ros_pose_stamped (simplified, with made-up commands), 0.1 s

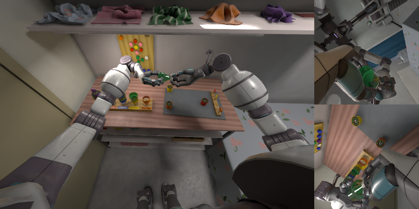R 619 -186 339, 18 98 -1, 10 -2 -100, 20, tips 15 38 152, 34 76 154, 9 82 155. L 631 -108 340, -19 -98 1, 98 -19 -7, 56, tips 25 -20 154, 33 -97 155, 8 -95 154. Base. Head -8 53. Camera 122 -11 746, 60 -9 -80, -15 -99 0
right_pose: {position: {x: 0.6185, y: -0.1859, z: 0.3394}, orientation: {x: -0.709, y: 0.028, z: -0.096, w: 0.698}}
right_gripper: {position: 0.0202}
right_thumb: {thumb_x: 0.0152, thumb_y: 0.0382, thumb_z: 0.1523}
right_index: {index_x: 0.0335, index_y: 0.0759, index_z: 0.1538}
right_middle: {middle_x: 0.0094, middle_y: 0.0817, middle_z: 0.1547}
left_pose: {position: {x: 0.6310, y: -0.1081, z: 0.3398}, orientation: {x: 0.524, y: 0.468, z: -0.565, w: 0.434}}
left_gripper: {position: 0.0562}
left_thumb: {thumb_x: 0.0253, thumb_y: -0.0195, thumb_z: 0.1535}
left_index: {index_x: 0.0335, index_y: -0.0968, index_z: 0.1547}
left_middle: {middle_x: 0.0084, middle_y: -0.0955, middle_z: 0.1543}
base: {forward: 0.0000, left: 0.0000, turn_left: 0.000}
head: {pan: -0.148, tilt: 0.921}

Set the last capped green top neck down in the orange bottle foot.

right_pose: {position: {x: 0.6185, y: -0.1859, z: 0.3394}, orientation: {x: -0.708, y: 0.029, z: -0.094, w: 0.699}}
right_gripper: {position: 0.0063}
right_thumb: {thumb_x: 0.0152, thumb_y: 0.0392, thumb_z: 0.1523}
right_index: {index_x: 0.0335, index_y: 0.0749, index_z: 0.1538}
right_middle: {middle_x: 0.0094, middle_y: 0.0807, middle_z: 0.1547}
left_pose: {position: {x: 0.6319, y: -0.1080, z: 0.3387}, orientation: {x: 0.526, y: 0.470, z: -0.559, w: 0.436}}
left_gripper: {position: 0.0412}
left_thumb: {thumb_x: 0.0194, thumb_y: -0.0394, thumb_z: 0.1505}
left_index: {index_x: 0.0328, index_y: -0.0860, index_z: 0.1535}
left_middle: {middle_x: 0.0090, middle_y: -0.0868, middle_z: 0.1523}
base: {forward: 0.0001, left: 0.0000, turn_left: 0.000}
